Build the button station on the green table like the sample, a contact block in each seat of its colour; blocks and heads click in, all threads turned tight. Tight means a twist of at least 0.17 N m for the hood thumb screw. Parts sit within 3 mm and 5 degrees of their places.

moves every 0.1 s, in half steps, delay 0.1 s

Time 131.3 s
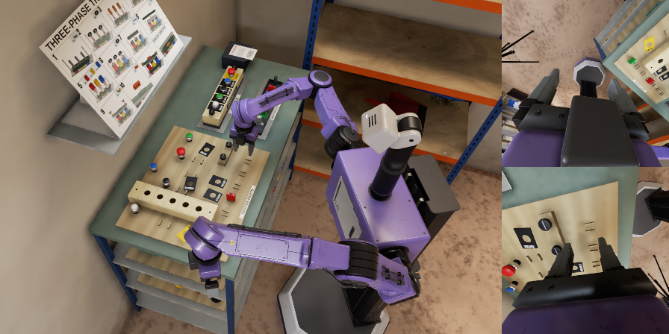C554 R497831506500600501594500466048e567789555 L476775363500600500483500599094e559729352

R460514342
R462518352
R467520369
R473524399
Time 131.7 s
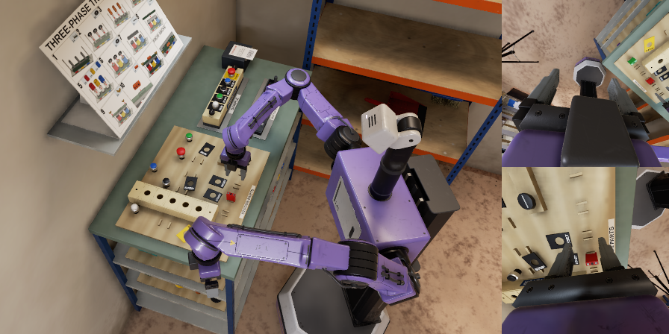C554 R491834480500600501594500467048e545780547 L476776363500600500483500599094e559729352

R483524432
R489518463
hold
hold
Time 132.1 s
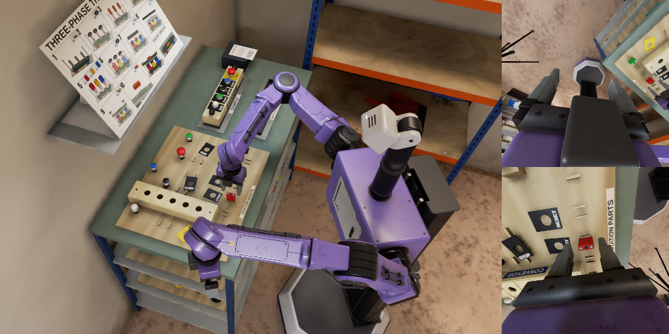C554 R488837469500600500594500467048e534776539 L476776362500600500483500599094e559729352

hold
hold
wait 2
R500516500
R501532502
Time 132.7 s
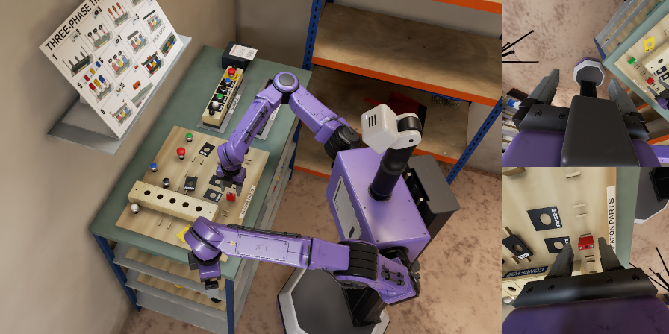C554 R487838469500600500594500467048e534776539 L476775363500600500483500599094e559729352

R501538502
R500532500
R500520500
hold
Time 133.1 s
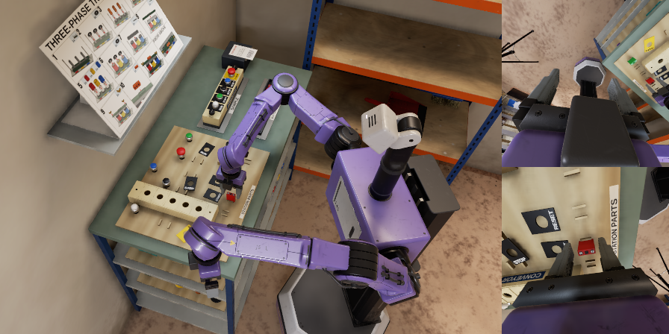C554 R487843469500600500594500467048e533778538 L476775363500600500483500599094e559729352

hold
hold
R500500500500498500472
hold
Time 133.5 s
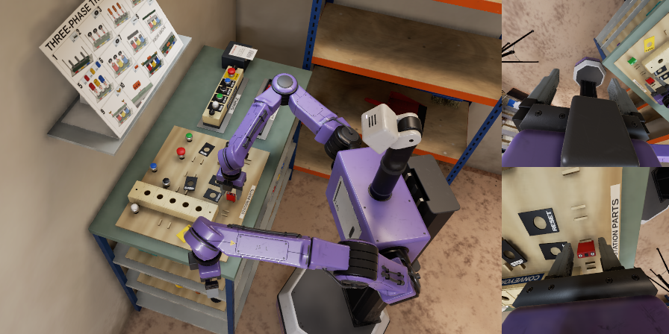C554 R487844469500600500594500467048e533778538 L476775363500600500483500599094e559729352

hold
hold
R500494500
R501472502
R503446509e511490507
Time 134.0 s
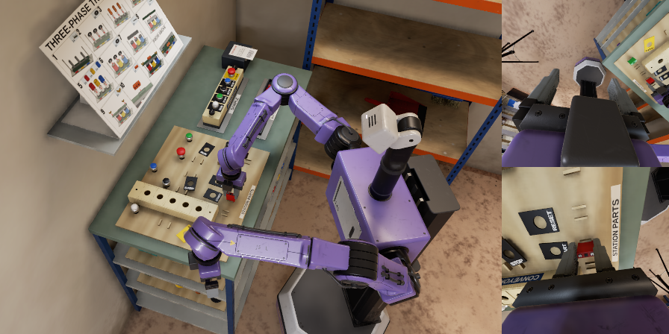C554 R487844469500600500595500468031e533778538 L476775363500600500483500599094e559729352

R513432544e541496532
R526434586e572512555
R537448625
R545464649
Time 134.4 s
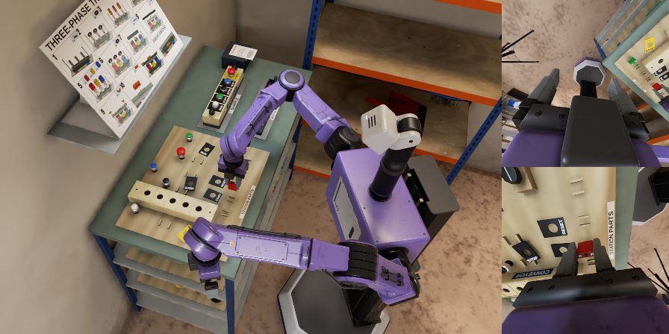C554 R490833477499600500595501468031e539778543 L476776362500600500483500599094e559729352

R547478659501502497500
R548486663501502497500
R548490663
R548492663
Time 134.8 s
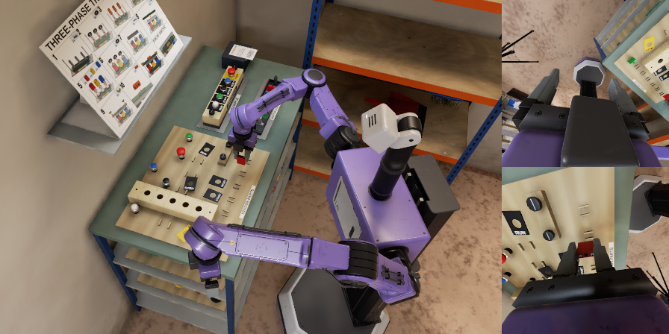C554 R498829503499600499594500467031e561786554 L476775363500600500483500599094e559729352

R549492665
R549490665
R549490665
R551490664
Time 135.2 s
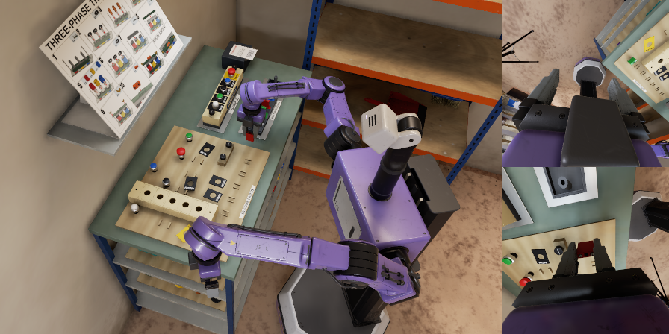C554 R506827531500600499594500467031e580796556 L476775363500600500483500599094e559729352

R551492664
R549490665e551504493
R549490665e543488496
R549490665e534474499
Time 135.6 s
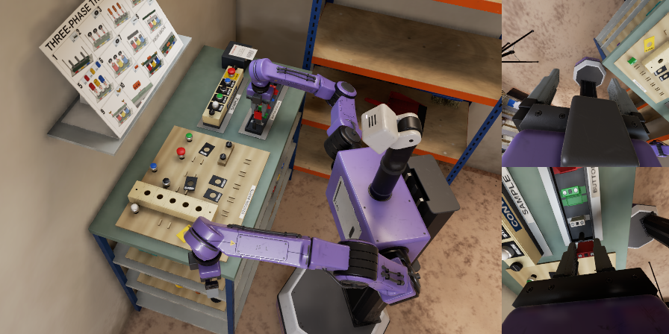C554 R514826558500600499594500467031e592801554 L476775363500600500483500599094e559729352

R549490665e519480500
R549490665e503484501
R548494661e488494502
R545500654502502499500
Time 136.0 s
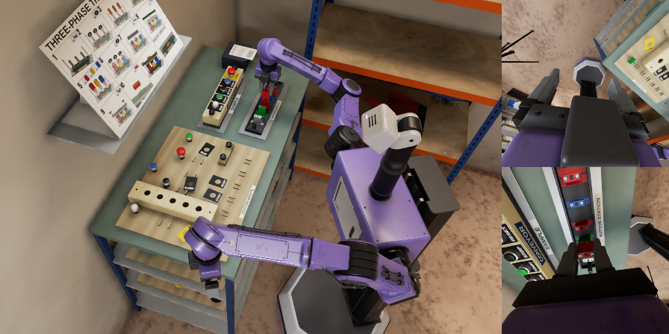C554 R523824585500600499594500467031e595798554 L476775363500600500483500599094e559729352

R541512636
R536522615
R528534586
R518540559
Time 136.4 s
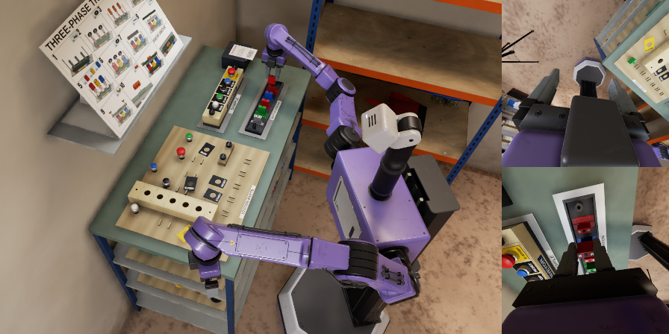C554 R530826607500600498594499466031e590798555 L476775363500600500483500599094e559729352

R509536533
R503526516
R502514506
hold
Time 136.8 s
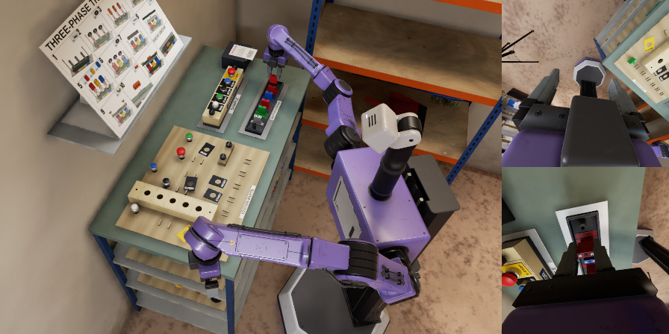C554 R531832613500600499594500466031e588799555 L476775363500600500483500599094e559729352

hold
hold
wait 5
R499518498
R499536498
